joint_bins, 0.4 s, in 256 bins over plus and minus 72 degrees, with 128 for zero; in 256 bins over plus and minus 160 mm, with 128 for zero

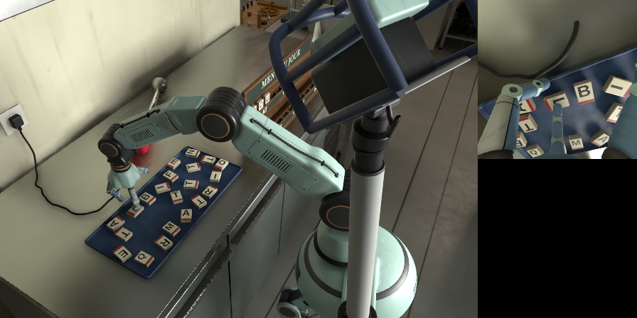R joints -1 43 70 -4 54 158, 626 -8 37, 8 -6 -99, -91 -41 -5, 103, tips 0 -23 147, 98 57 127, -37 22 149. Torso joints 268. Base. Camera 24 723 971, 22 -72 -66, -96 -29 -1

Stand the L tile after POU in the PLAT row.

131 127 125 135 140 121 179 128 128 128 128 128 128 137 122 126 128 128 128 128
